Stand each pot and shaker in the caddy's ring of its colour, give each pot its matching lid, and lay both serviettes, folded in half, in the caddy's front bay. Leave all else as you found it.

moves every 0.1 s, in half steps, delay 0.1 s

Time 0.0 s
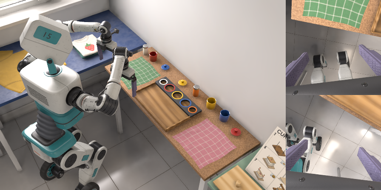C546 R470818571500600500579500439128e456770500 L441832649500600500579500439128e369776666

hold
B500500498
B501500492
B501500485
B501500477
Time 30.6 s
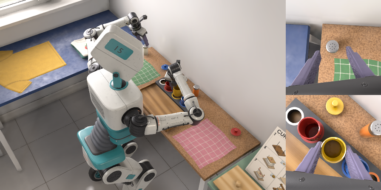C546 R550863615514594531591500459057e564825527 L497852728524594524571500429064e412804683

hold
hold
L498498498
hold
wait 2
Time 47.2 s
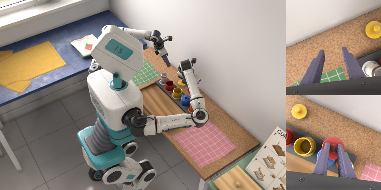C546 R566848605521594526578500437018e566814522 L537862678532594510531500405044e441799683

R423500576502484500500
R421498574502486500500
R422502572502486500500
R428508569502484500500
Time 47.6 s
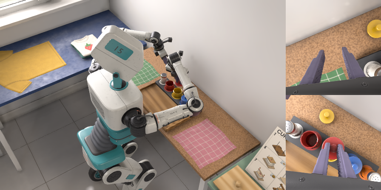C546 R549848622518594529584500446018e560811539 L537863678532594511531500405044e441799683

R446518553500488500500
R469532530
R489532511502498502500
R498516502
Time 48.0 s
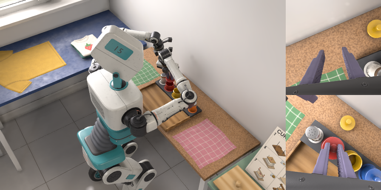C546 R539854632516594529588500452018e556813546 L537863678532594511531500405044e441799683

R500504498
hold
hold
R502510500498500498500
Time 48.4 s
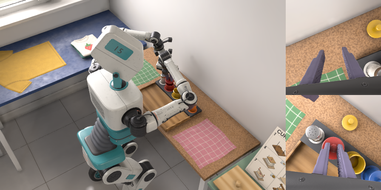C546 R539855632516594530588501453018e556814546 L537863678532594511531500405044e441799683

R502520500498500496500
R500522500e498518502 Le500498500
R500520500
R500518500
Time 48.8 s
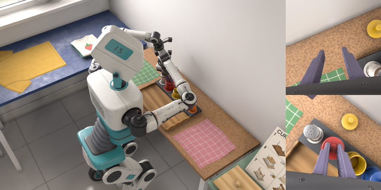C546 R539859632517594529588499453018e556817546 L537863678532594511531500405044e441799683

R502516500
hold
R500502500
hold
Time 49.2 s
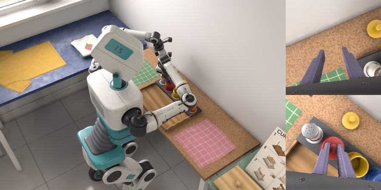C546 R539861632517594530588499453018e556818546 L537863678532594511531500405044e441799683

hold
R500502500500500500513
hold
hold
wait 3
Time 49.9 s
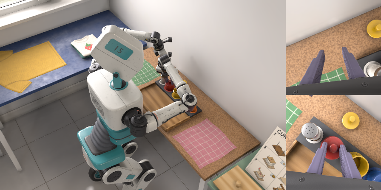C546 R539861632517594530588499453031e556818545 L537863678532594511531500405044e441799683

R500490500
R500468500
R507452489498508500518 L505500491
R522452465499520504500 L515500478
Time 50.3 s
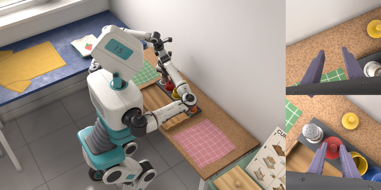C546 R539857632517594529588499452031e556814546 L537863678532594511531500405044e442799683

R537466441499532508500e525476457 L529500458
R549484421497544510500e531472440 L541500440
R553496411496550513500e533470425 L548500432
R555500406496550513500e529476424 L549500427
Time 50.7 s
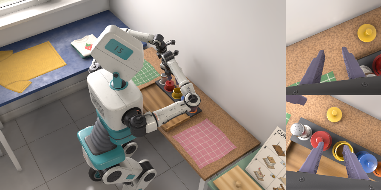C546 R548851617519596523571503430049e562808533 L544863667532594511531500405044e452797680

R555498408496550513500e524480420 L549498425
R553500409496550513500e518478421 L548500430
R551498409496550513500 L541500440
R551498409496550513500e509488426 L529500456
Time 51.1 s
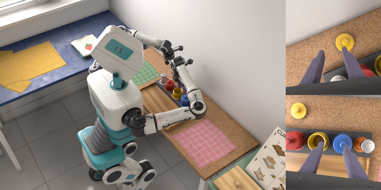C546 R559851597516598514538507408049e567805515 L555863651532594511531500405044e466794674

R551500409496550513500e504484421 L517500474
R551498409496550513500e501492425
R551498411496550513500e498500434 L502500498500500500500
R553498411496550513500
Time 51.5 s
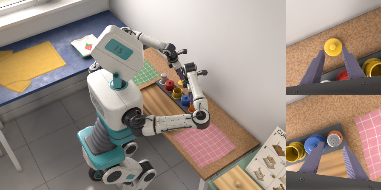C546 R571850576510599506500506400049e567803498 L558863646532594511532500405044e469794672

R551498411496548513500e492498436
R549498411495548511500e486486435
R543498424495542509500
R533498443497532508500
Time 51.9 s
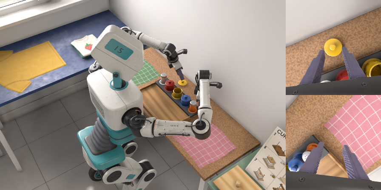C546 R582850556503600501462502407049e564802484 L558863646532594511532500405044e469794672

R520500467499520504500
R506500487
R500500498498500500500
hold
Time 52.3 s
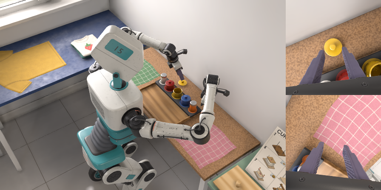C546 R585850550500600500451500413049e563803481 L558863646532594511532500405044e469794672

hold
L504518503
L511536507
L515546506
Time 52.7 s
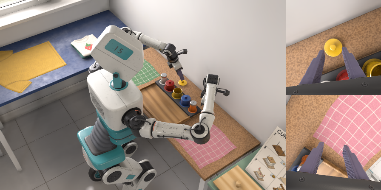C546 R585850550499600500452500412049e563803481 L559866647532594511532500405044e470796672

L517544506500498498500
L513538504
L508528503
L504514503
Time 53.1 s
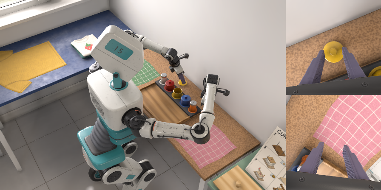C546 R585850550499600500452500412049e563803481 L562875648532594511532500405044e473801671

L502504502
hold
hold
L500500500500502500460
L500500500500500500460
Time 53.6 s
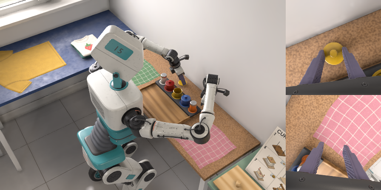C546 R585850550499600500452500412049e563803481 L562876648533594511532500405044e473801671

L500500500500500500460
hold
L500500500500500500473
hold
